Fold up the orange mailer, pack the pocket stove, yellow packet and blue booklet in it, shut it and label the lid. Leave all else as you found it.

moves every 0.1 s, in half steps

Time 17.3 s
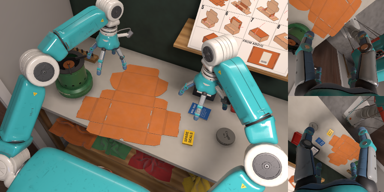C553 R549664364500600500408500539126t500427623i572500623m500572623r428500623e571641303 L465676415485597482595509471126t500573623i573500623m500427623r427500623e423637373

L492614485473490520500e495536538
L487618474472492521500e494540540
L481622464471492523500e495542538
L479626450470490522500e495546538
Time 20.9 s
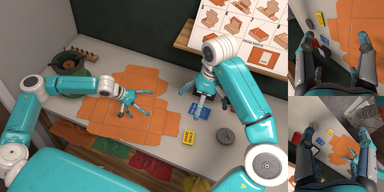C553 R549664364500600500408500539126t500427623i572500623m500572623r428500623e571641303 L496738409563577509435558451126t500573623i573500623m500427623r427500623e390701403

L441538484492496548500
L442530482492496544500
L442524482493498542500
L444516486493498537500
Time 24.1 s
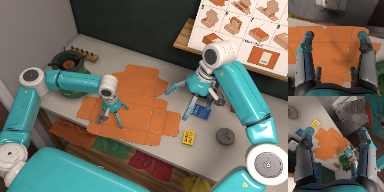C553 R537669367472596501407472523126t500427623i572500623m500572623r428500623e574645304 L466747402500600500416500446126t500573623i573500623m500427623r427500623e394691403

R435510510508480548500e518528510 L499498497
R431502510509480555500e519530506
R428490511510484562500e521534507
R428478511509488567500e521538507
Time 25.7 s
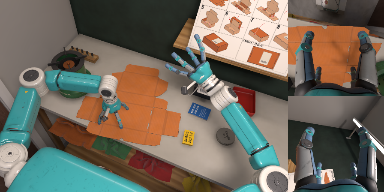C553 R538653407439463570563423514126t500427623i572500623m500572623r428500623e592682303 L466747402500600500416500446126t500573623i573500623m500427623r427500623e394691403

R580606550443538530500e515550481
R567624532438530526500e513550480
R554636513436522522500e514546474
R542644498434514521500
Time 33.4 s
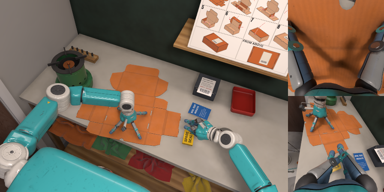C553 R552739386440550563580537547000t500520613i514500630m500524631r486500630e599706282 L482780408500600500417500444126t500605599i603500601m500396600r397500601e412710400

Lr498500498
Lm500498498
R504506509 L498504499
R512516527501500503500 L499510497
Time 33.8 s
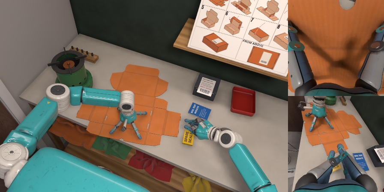C553 R553741388440550563580537547000t500520613i514500630m500524631r486500630e599707283 L482780408500600500417500444126t500605599i604500600m500396601r396500600e412711400

R516524538 L490510481500506500500i503500497
R516526541501498503500 L478510456500512500500
R517524539 L471508441500516500500m500498498r499500498
R516524538r501500499 L467510434500518500500i503500496
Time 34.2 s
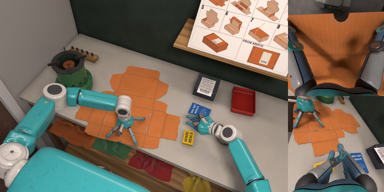C553 R557747397439549562579538548000t500520613i514500630m500524631r486500630e596714291 L479780400500600500413500451126t500605599i604500600m500396601r395500599e408711400

R517524539501500503500 L469508435500518500500m500498497r499500498
R519524540i499500499r495500501 L468508437500516500500m500497496
R517524539501498503500 L468508437500516500500
R516522538i505500501 L468508437500516500500i503500496e486502501
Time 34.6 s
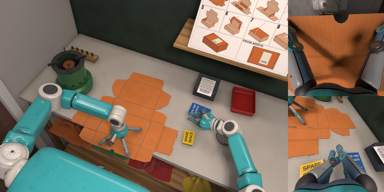C553 R561753405437547562578540549000t500520613i509500629m500524631r487500630e591720300 L472781387501600501407501463126t500605599i604500600m500395599r395500599e403712401

R511516526 L477506451499512502500
R505504512 L488504475497506501500
Li503500495m500498497
hold
Rr501500499 Li503500496
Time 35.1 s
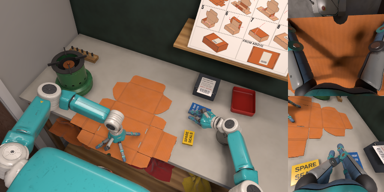C553 R562755408437547562578540549000t500520613i514500630m500524631r486500630e588722304 L471781383501600501406501466126t500605599i605500599m500395599r395500599e402711401

R499498497 L499494497i501500499m500498497
Ri499500499r495500501 L500482500497498501500
L504478514497496501500r499500499
Ri505500501 L507482529m500499499
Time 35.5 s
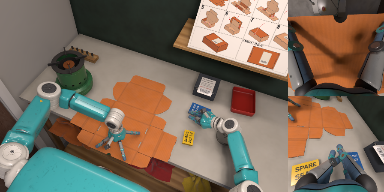C553 R562755408437547562578540549000t500520613i510500629m500524631r488500630e588722304 L471778385500600500406500465126t500605599i604500601m500396600r397500601e402710402

Rr494500501 L507494529500498500500r498500498
L506510519500498500500
R499504497i506500501 L502520508
R501512498 L499522502
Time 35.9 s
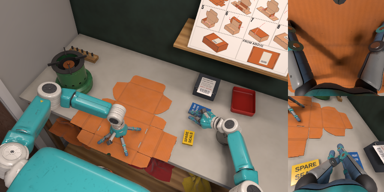C553 R562755408437547562578540549000t500520613i514500630m500524631r487500630e588722303 L472780389500600500407500464126t500605599i604500600m500396600r396500600e403711401

R500516500 L500514491500502500500
R501518503499502502500 L503512479497504501500
R504520502 L504512468497506501500r499500498
R503518499502500501500 L505510462497508501500m500499498
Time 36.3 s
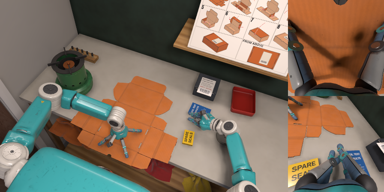C553 R563760408437547562578541548000t500520613i513500630m500524631r487500630e587725304 L473781387501600501406501465126t500605599i604500600m500396600r395500599e404711401

R501516498 L510510465496508503500i502500497
R500516500 L521508470
R502512501 L528508474496504503500i502500497
L530508478m500499499
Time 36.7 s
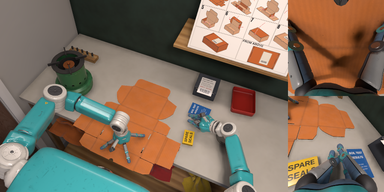C553 R563764408437547562578540548000t500520613i513500630m500524631r487500630e585727305 L477781382500600501405501468126t500605599i605500600m500395599r395500598e409712400

L532508479497504501500
L534508480
L534508480496504503500
L533508481
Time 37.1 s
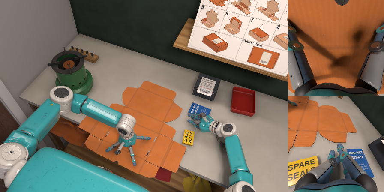C553 R563764408437547562578540548000t500520613i513500630m500524631r487500630e585727305 L484781378501600502405501469126t500605599i604500600m500396600r395500599e416713398

L522508485496504503500i503500496m500498497r499500500
hold
hold
R487514486 L501508494506502497500m500498497
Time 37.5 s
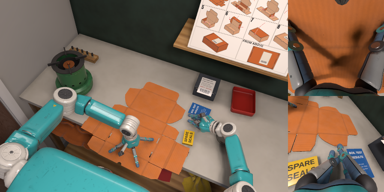C553 R563764408437547562578540548000t500520613i513500630m500524631r487500630e585727305 L487781377500600502405501470126t500605599i605500599m500395599r396500600e419713397

R478528474e509510475 L501506494517502489500
R483522477e506506481 L500502496523502487500e499492502
L500500496526502487500r499500498
L499500497526502485500
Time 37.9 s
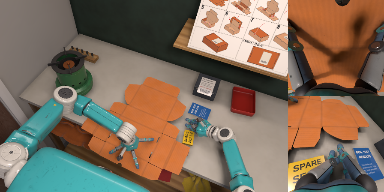C553 R560768405437547562578540548000t500520613i513500630m500524631r487500630e586728301 L487781377509598519405514472126t500605599i605500599m500395599r395500599e419712397

R495500502 L499498497526500487500i503500495
R475498512497498501500 L499498497516500491500i502500497m500498498
R453496524496496503500 Li501500498m500499498
R441496529495496504500 Li501500499r498500497
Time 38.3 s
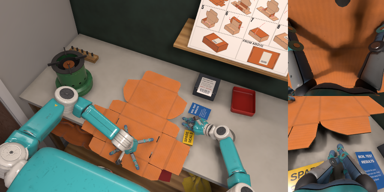C553 R555768408436547561577542549000t500520613i513500630m500524631r487500630e584729305 L488781377515594530406523475126t500605599i604500600m500396600r396500600e420712397

R441498529 L500500500498500499500
R455496528 L500500500488500505500m500498498r497500496
R470490529503502499500t500502498 L500500500478500511500
R479490530505504498500m500497499 L498502499473500512500m500498497
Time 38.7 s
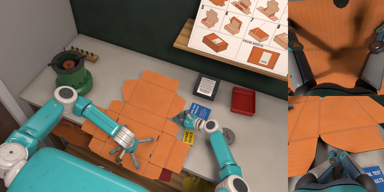C553 R545768414435547560576543549000t500520613i512500630m500524631r487500630e580729311 L488781377511597523405517473126t500605599i604500600m500396600r395500599e419712397

R479490530508504498500i507500501 L499502497472500514500m500498497
R479488530508504498500i508500501 L499504497470502513500
R483488527508504498500t500502498i509500501 L498506495470502513500
R490490518i510500501 L498508495469502515500
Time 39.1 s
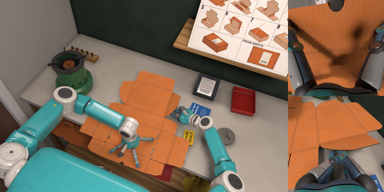C553 R541766421438544565578539549000t500520613i511500629m500524630r487500630e576730315 L487781377502600504405503470126t500605599i604500600m500395599r395500598e419712397

R496494507i511500501 L498510492469502515500
Ri512500501 L498510492476504510500m500499499
Rt500503497i513500501m500497500 L498516492485504506500
Rt500502498i514500501
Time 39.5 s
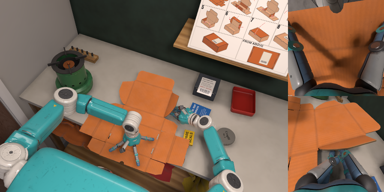C553 R541766421438544565578538549000t500520613i513500629m500524630r487500630e576730316 L487779377497600494405495469126t500605599i604500600m500395599r394500598e420713397

Rt500503497i513500501
Rt500502498i514500502 Lr499500499
Rt500503498i516500503
Rt500502498i509500502
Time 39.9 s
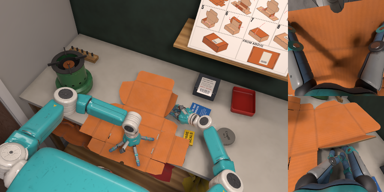C553 R541766421438544565579539549000t500520613i518500629m500524631r487500630e576730316 L487780377497600494405496469126t500605599i604500600m500395599r394500598e420713397

R505496498500498500500i508500502 L497520494491504504500
R527498492496488498500t500502498i507500502 L496522498503502499500
R549502486494484499500i506500502 L498522499509502496500e500502500
R553502479494488499500 L498516499503502499500r499500499
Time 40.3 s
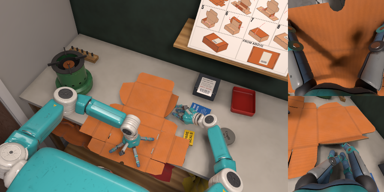C553 R546766420434546560575539553000t500520613i523500630m500524631r487500630e575729317 L488781377501600502405501469126t500605599i604500600m500395599r395500599e420712397

R552502471496496500500i502500501
R550500466497504501500i501500501e529494468 Lm500498497
R550504463500508500500i496500500e535498457
R549502465500510500500i493500499 L497512494495508502500i502500497
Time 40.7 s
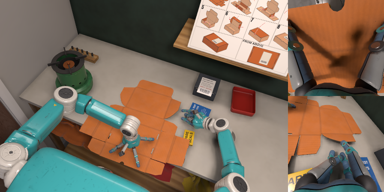C553 R557767413435547560576540551000t500520613i525500631m500524631r487500630e581728311 L488781377501600502405501469126t500605599i604500600m500395599r395500599e420712397

R541502470500510500500 L496512491495512502500
R523500483 L495510488495514502500i502500497r499500498
Ri498500500 L496510486495516502500
R500498500 L495510488495516502500
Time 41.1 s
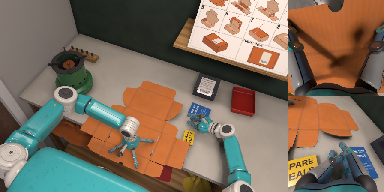C553 R563767409438547563578540548000t500520613i519500630m500524631r487500630e584728306 L487781376501600502403501475126t500605599i604500600m500395599r395500599e420712397

L495510488495516502500i503500496
L496510491
hold
Li501500498
Li501500499
